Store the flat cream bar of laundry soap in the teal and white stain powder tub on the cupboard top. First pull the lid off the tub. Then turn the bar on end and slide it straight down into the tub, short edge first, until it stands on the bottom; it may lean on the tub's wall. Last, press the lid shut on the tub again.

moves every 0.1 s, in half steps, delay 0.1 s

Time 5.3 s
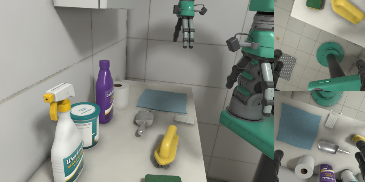C523 R549531451500600500514500401126t500425646i512574647m488574647e611461458 L570546354500600500486500599126t500575645i512426647m488426647e632468363

hold
L486506505501502506500
L465514513503508516500
L444522521504512524500
L424528527507516533500
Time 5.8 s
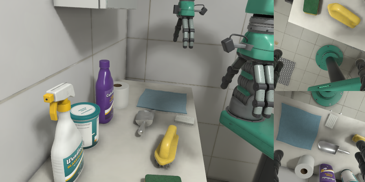C523 R549531451500600500514500401126t500425646i512574647m488574647e611461458 L565548356493600502490498599126t500575645i512426647m488426647e632469363

L413532534508518539500
L405538537508520543500
L399538538508522547500
L397538538511522549500
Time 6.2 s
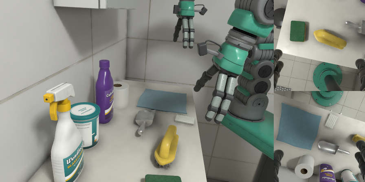C523 R549531451500600500514500401126t500425646i512574647m488574647e611461458 L546555363468594509505492600126t500575645i512426647m488426647e630473360

L399540540511522549500
L397540540511520549500
L397542540511520549500
L395542538509522549500
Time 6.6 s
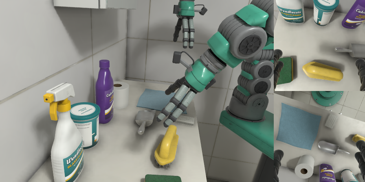C523 R549531451500600500514500401126t500425646i512574647m488574647e611461458 L524563371443579522523489597126t500575645i512426647m488426647e624483353

L401536535508520547500
L409534533508518543500
L418532530508516539500
L430528525507514533500e463614467
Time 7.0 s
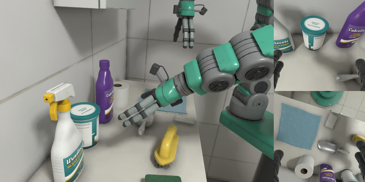C523 R549531451500600500514500401126t500425646i512574647m488574647e612461458 L503570379427558536540493591126t500575645i512426647m488426647e612502341

L438524522507512529500e468606485
L447524517504508526500e472590499
L457524516504506522500e475568508
L465518511504504518500e475544510
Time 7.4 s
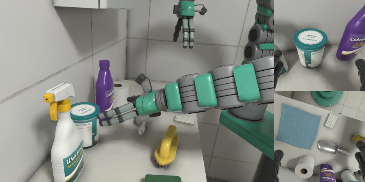C523 R549531451500600500514500401126t500425646i512574647m488574647e612461458 L491575383421542545549498587126t500575645i512426647m488426647e605523337

L478510506503502512500e484524505
R500500500 Le496510502
L500496500500500502500
L500498500
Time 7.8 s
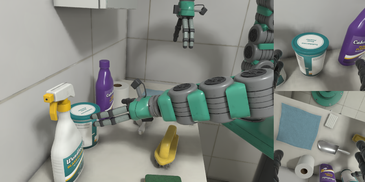C523 R549531451500600500514500401126t500425646i512574647m488574647e611461458 L487577384419536547550500586126t500575645i512426647m488426647e601529339

R500500500 L496504500t500497500i500504500m500504500
L484520503t500495500i500505500m500505500
L473538509t500495500i500505500m500505500
L459550510t500496500i500504500m500504500
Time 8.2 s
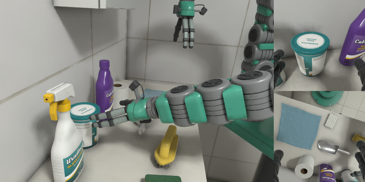C523 R549531451500600500514500401126t500425646i512574647m488574647e611461458 L485579385420536547551500586124t500571646i512430647m488430647e600530340

L451558511t500496500i500505500m500505500
L445554513e443534554
L443548513t500499500i500499500m500499500e441530552
L445536515t500495502i500504501m500504501e444526549
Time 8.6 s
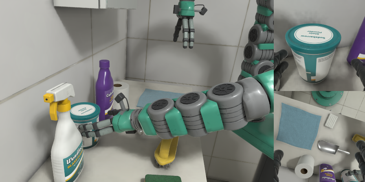C523 R549531451500600500514500401126t500425646i512574647m488574647e612461458 L475590387420536548551499586114t500567646i512436647m488436647e590538349

L447524513t500499500i500500499m500500499e450524543
L457518512t500497501i500503501m500503501
L467512509t500492501i500507501m500507501
L480506504t500501499i500499500m500499500
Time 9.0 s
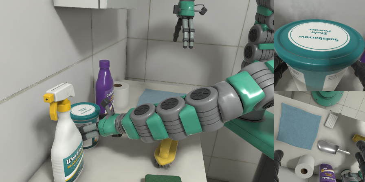C523 R549531451500600500514500401126t500425646i512574647m488574647e612461458 L465595391420536548551499586111t500564647i512437647m488437647e579543358

Li500498499m500498499
hold
hold
Lt500496500i500502500m500502500
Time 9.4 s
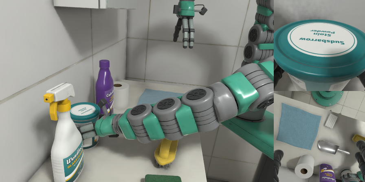C523 R549531451500600500514500401126t500425646i512574647m488574647e611461458 L463596391419536547550500586113t500565646i512436647m488436647e577544361

Lt500494500i500505500m500505500
hold
Li500505500m500505500
Li500505500m500505500
Lt500499500i500505500m500505500
Lt500498500i500505500m500505500
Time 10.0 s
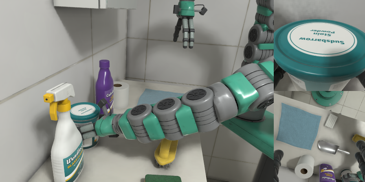C523 R549531451500600500514500401126t500425646i512574647m488574647e611461458 L463596391419536547550500586100t500560646i512442647m488442647e577544361

Lt500497500i500505500m500505500
Lt500497500i500505500m500505500
Lt500498500i500501500m500500501
Lt500492501i500507501m500507501
Lt500483501i500513501m500514501
Lt500476500i500519500m500520500
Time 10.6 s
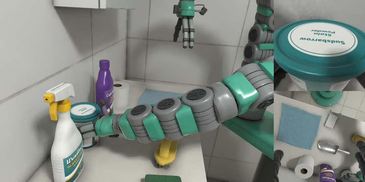C523 R549531451500600500514500401126t500425646i512574647m488574647e611461458 L463596391419536547550500587093t500557646i512447647m488447647e577544361

hold
Lt500476499i500519499m500520499
Li500519499
hold
R497502494500502500500t500503500i500497500m500497500 L502498500
R486512475500506500500t500505502i500496501m500496501 L508488497
R472522454500512502500t500502500i500498500m500498500 L520478494500502500500
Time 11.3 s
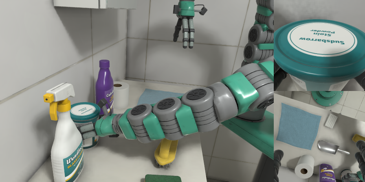C523 R549531450500600500513500401126t500426646i512573647m488573647e611461458 L463596391419536547550500587087t500553646i512449647m488449647e577544361

R457532432500516502500t500505501i500497501m500497501 L537480488500504500500
R450538416498520502500t500510502i500492502m500492502 L553488485500508500500e533470443
R441546405498522502500t500501500i500499500m500499500 L565498482500510500500e538474432
R436548402498524504500t500496499i500502499m500502499 L570496477500514500500e539472426
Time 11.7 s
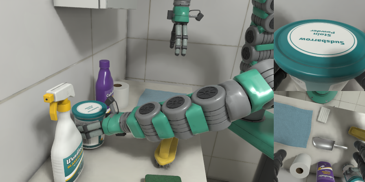C523 R541537437500600500502500400119t500432647i512569648m488569648e603466450 L470593389420536548552500585087t500553646i512449647m488449647e582539353

R436546398499526506500t500493498i500505498m500505498 L574500473500518498500e537476424
R436548398498526504500 L573498467500518498500e535478426
R436548398496526504500 L569498465500520498500e532482433
R434550396497524506500 L565502468502520498500e528486439
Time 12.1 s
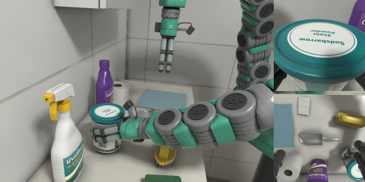C523 R530546419499600501487501401124t500429646i512570647m488570647e588475437 L483592384424536554558501581087t500553646i512449647m488449647e592535338

R436548398497524506500 L557502466502518498500
R438548399497522506500 L549502469500516498500
R441544405495518507500 L542504478500514498500
R448536415493514507500 L533510483500512500500
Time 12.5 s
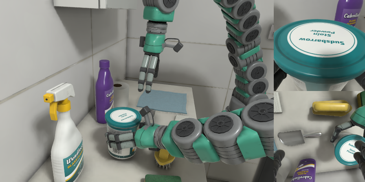C523 R515557396496600501468500405126t500428646i512571646m488571646e572487426 L497592377431536563568500573087t500553646i512449647m488449647e598533327

R455532426493508507500 L521516490
R460528437495504507500 L512518495
R467520451495502509500e479528472
R476516462e496510474 L500504500500502498500
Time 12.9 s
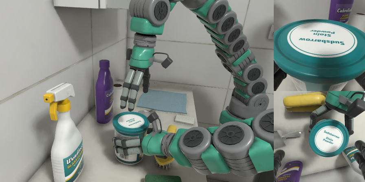C523 R505564380493600499461496408126t500428646i512571646m488571646e559500420 L502595375434536567571500570087t500553646i512449647m488449647e600534323

R488508479496500504500 L500500500
hold
R500498500
L500500500
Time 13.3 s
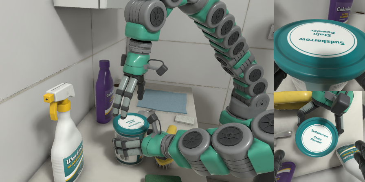C523 R502566375490599497461493408126t500428646i512571646m488571646e558502416 L502596375435536567572500569087t500553646i512449647m488449647e599534323

hold
hold
R500500500
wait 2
R500524500502500496500t500503500i500497500m500497500
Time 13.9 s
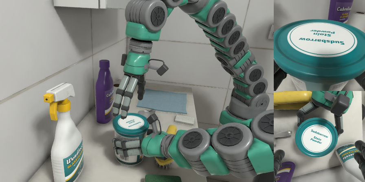C523 R502566375490599496461493408126t500428646i512571646m488571646e558502416 L502596375435536567572500569087t500553646i512449647m488449647e599534323

R500548500503500492500t500505501i500496501m500496501
R500558500505500487500t500502500i500498500m500498500
R500554500503500488500t500503501i500497501m500497501
R498544500503500492500t500509502i500493502m500493502
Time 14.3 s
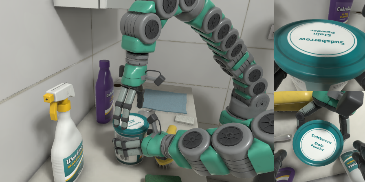C523 R502575375496600499461498408120t500431646i512568647m488568647e555506415 L502596375435536567572500569087t500553646i512449647m488449647e599534323

R498532500501500494500t500501500i500499500m500499500
R500518500t500498499i500502499m500502499e495506492
Rt500494498
Rt500497499
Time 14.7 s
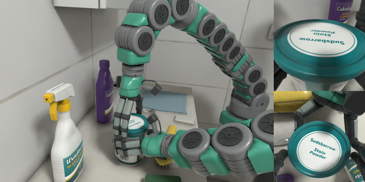C523 R502581375500600500461500408116t500433646i512566647m488566647e551511414 L502596375435536567572500569087t500553646i512449647m488449647e599534323

hold
Rt500504500i500497500m500497500
Rt500506500i500495500m500495500 L500500500
Ri500495500m500495500
Ri500495500m500495500
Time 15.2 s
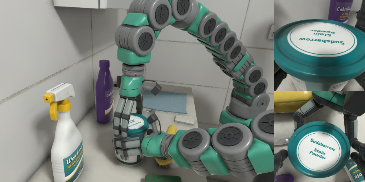C523 R502581375500600500461500408112t500435646i512564647m488564647e552510414 L502596375435536567572500569087t500553646i512449647m488449647e599534323

Rt500499500i500495500m500495500
Rt500497500i500495500m500495500
Ri500500499m500499500
Rt500510502i500493501m500493501
R500500500t500523502i500484502m500484502
Rt500533501i500476502m500476501
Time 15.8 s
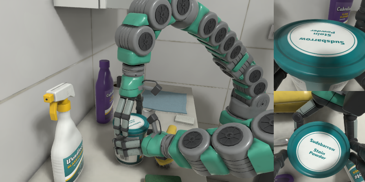C523 R502581375500600500461500408106t500437646i512559646m488559647e552510414 L502596375435536567572500569087t500553646i512449647m488449647e599534323

Rt500530500
Rt500531499i500474500m500475500
hold
Rt500530500
R500500500
R500498500
R500492500
R500482500
R500476500
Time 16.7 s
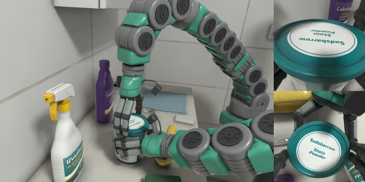C523 R502580375500600500461500408103t500438646i512558647m488558647e552510414 L502595375435536567572500569087t500553646i512449647m488449647e599534323

R500474500e504490496
R500474500500500504500e516478495
R500472500499500508500
R500470500499500510500
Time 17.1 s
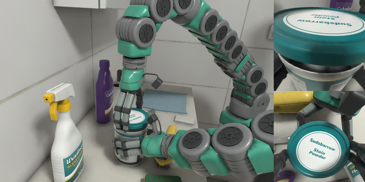C523 R502576375499600500461499408103t500438646i512558647m488558647e553508413 L502596375435536567572500569087t500553646i512449647m488449647e599534323

R500474500499500508500
R502486500 L500500500
R500496502500500502500
hold
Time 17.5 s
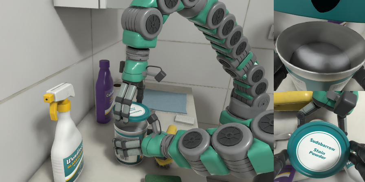C523 R502570375494600498461496408103t500438646i512558647m488558647e557503414 L502596375435536567572500569087t500553646i512449647m488449647e599534323

hold
R508500525500494500500
R515498555502486498500
R522492582502480498500
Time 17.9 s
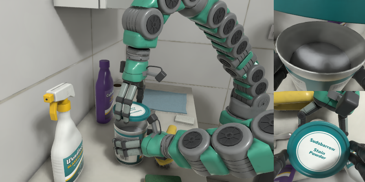C523 R503571377493600499463496407103t500438646i512558647m488558647e558502415 L502596375435536567572500569087t500553646i512449647m488449647e599534323

R527496596504474498500
R532502609504472498500
R533510617504470498500
R534514621504470498500
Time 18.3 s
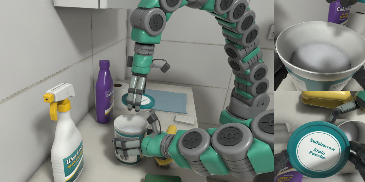C523 R508571396495600499479498402103t500438646i512558647m488558647e567491426 L502596375435536567572500569087t500553646i512449647m488449647e599534323

R534520621504470496500
R533522619502470496500
R533522619504470498500
R531520620504470498500
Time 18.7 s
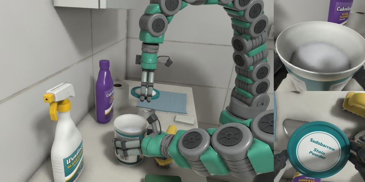C523 R515575422497600498501499400103t500438646i512558647m488558647e575484441 L502596375435536567572500569087t500553646i512449647m488449647e599534323

R533522619504470498500t500532500i500476500
R531522620502470498500
R532522622502470496500
R533526619504470496500
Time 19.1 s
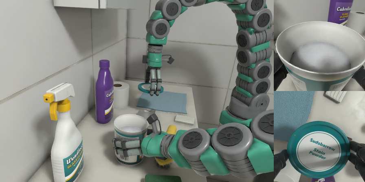C523 R522579447497600499522499403103t500438646i512558647m488558647e580481460 L502596375435536567572500569087t500553646i512449647m488449647e599534323

R531530616504472498500
R525546600502478498500
R522564580502484498500
R513572555502490500500
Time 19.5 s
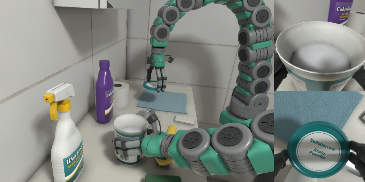C523 R529587470500600499541499409103t500438646i512558647m488558647e582483478 L502596375435536567572500569087t500553646i512449647m488449647e599534323

R509572533502496500500
R508562519
R503550514
R503534508
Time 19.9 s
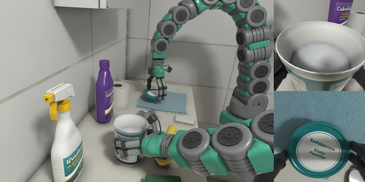C523 R531602478500600500545500411103t500438646i512558647m488558647e578490484 L502596375435536567572500569087t500553646i512449647m488449647e599534323

R500524502
R500518500
R502516500
R502510500
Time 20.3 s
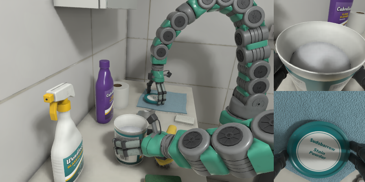C523 R531607479500600500545500411103t500438646i512558647m488558647e576493485 L502596375435536567572500569087t500553646i512449647m488449647e599534323

R500504500t500533499i500474500m500474500
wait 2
R500504500
R500506500
hold
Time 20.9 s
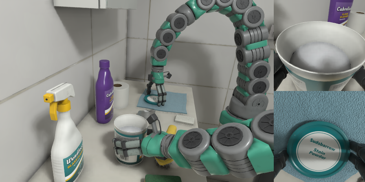C523 R532609479500600500545500411103t500438645i512558646m488558647e575493485 L502596375435536567572500569087t500553646i512449647m488449647e599534323

hold
Rt500530500i500476500m500477500 Lt500489500i500510500m500509500
R500502500t500516503i500489502m500489502 Lt500501500i500500501m500501500
Rt500500501i500503501m500503501 L502498498i500499500m500499500
R500500500t500495500i500508500m500508500 Lt500501500i500499500m500499500
Rt500494500i500508500m500508500 L502496498t500501500i500499500m500499500
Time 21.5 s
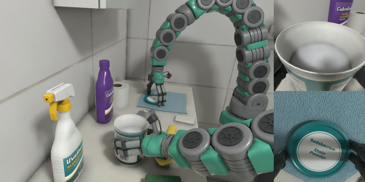C523 R532609479500600500545500411106t500437646i512561647m488560647e575493485 L502596375435536567572500569093t500556645i512447647m488447647e599534323

R500496500i500507499m500507499 L504494498t500501500i500498500m500498500
R500474500t500496499m500505499e511484491 L511482489498500498500t500507500i500491500m500491500
R500446500i500502499 L522468478496500496500t500509500i500489500m500489500
R500420500t500501500i500499500m500499500 L533450463493500495500t500507500m500492500
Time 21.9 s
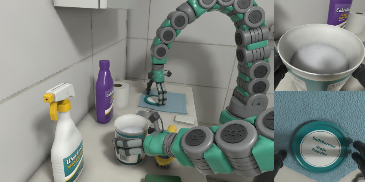C523 R532605480500600500545500411119t500432645i512568646m488568646e576492484 L504593373436537567572500570102t500560646i512442647m488441647e600532322

R500408498 L542438454493502493500t500502500i500497500m500498500
R500408500 L544436452493502493500
R498418500i500499500 L542442458493500493500
R500452500 L526462475495500494500
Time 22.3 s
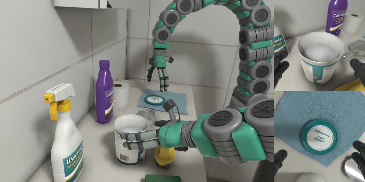C523 R532587480499600500545500411117t500433645i512567646m488567647e584483484 L513581364437544564572500570111t500564645i512436647m488437647e609519318

R498482500 L511486491
L500502500
hold
L503498506500500498500t500495500i500502500m500502500
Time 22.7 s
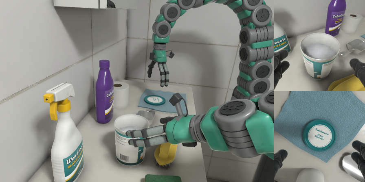C523 R532582480500600500545500411117t500433646i512566646m488567647e586481485 L515578362438546564572500570111t500564645i512436647m488437647e613513318

L517486531493496487500t500490500i500507500m500507500
L534476559483490473500t500487500i500511500m500511500
L548476580477486466500t500491500i500511500m500511500
R500500500 L555480589477484464500t500495500i500511500m500511500e524402646
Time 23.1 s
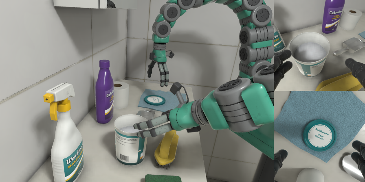C523 R532582480500600500545500411117t500433646i512566646m488567647e586481484 L520575370441557557568497573093t500554646i512444647m488444647e614504327

L558492599479484464500t500497500i500511500m500511500e521422659
L558496605479484466500t500496500i500511500m500510500e522438669
L558504605479484466500t500494500i500504500m500504500e519456677
L558504607479486466500t500492500i500504500m500504500e521474679
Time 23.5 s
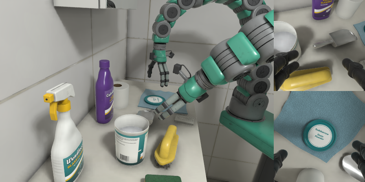C523 R532582479500600500545500411117t500433646i512566646m488567647e586481484 L532574390452578540557493582076t500549646i512456647m488456647e618487359

L558504609479486466500t500499500i500503499m500504499
L558506607479486466500t500503500i500501500m500501500
L558512607481486466500t500498500i500501500m500501500
L558524605481486466500t500493500i500504500m500504500
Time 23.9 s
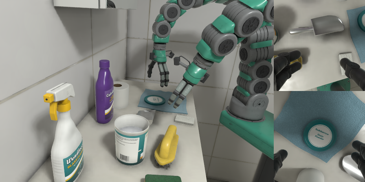C523 R532582479500600500545500411117t500433646i512566646m488567647e586481484 L545575412469593521546495589071t500547646i512459647m488459647e624484396

L553540591483486467500t500485499i500510499m500510499
L549558572485488469500t500498500i500499500m500499500
L539566553487490473500i500497500m500497500
L532564539490492477500
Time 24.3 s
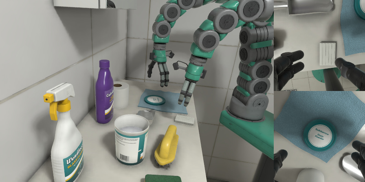C523 R532582480500600500545500411117t500433646i512566646m488567647e586481484 L555583428486599507537498593055t500537645i512464646m488465646e624493418

L525554530494494482500
L518546522495496486500
L509528511497496490500m500499500
L504510504
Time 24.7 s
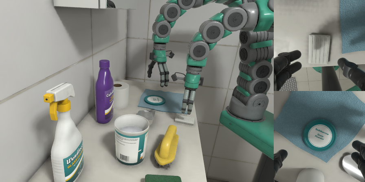C523 R532582479500600500545500411117t500433646i512566646m488567647e586481484 L561596435499600499531501595065t500542646i512459646m488460646e620501425

hold
hold
hold
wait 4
L494514499
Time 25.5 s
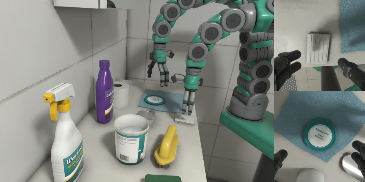C523 R532582480500600500545500411117t500433646i512566646m488567647e586481484 L561596435500600500531500595066t500542646i512459646m488459646e619502425

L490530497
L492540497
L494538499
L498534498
